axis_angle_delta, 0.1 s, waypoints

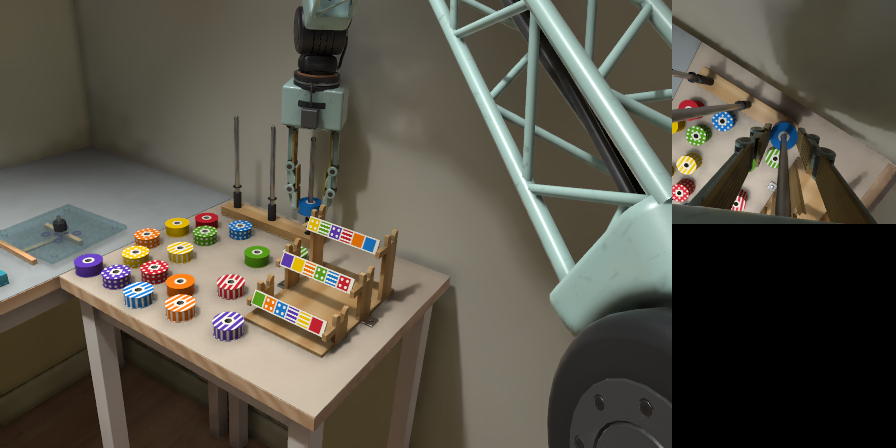R 736 -647 106, 0 0 -100, -91 -42 0, 50. Base. Camera 100 252 596, 48 -76 -44, -83 -56 7

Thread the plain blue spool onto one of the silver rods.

position: 0.0 0.0 0.1; rotation: 0.46 0.89 -0.02 0.3; gripper: 6.4
base: 0.0 0.0 0.0
